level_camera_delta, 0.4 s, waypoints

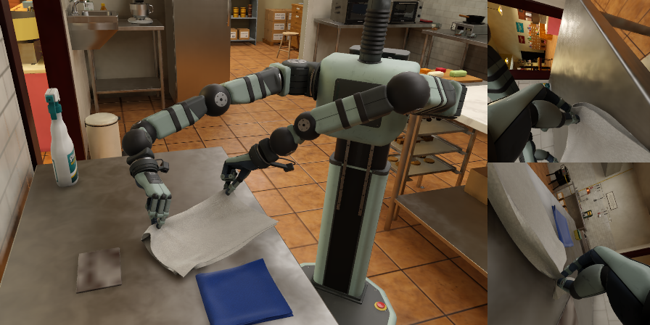R -180 529 744, -7 91 -42, 69 -26 -68, 0, tips 12 34 103, 15 45 104, 6 38 53, -9 36 47. L -23 529 900, -40 85 -34, 72 6 -69, 0, tips 11 -37 105, 13 -48 107, 5 -38 52, -8 -36 47. Camera 1475, 1 44 90, 100 -3 0

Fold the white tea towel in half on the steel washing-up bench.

R468528532497500496500t503513495i502487494m500500500r500499500 L468528532500500501500t502486496i502516495m500500500r500501501
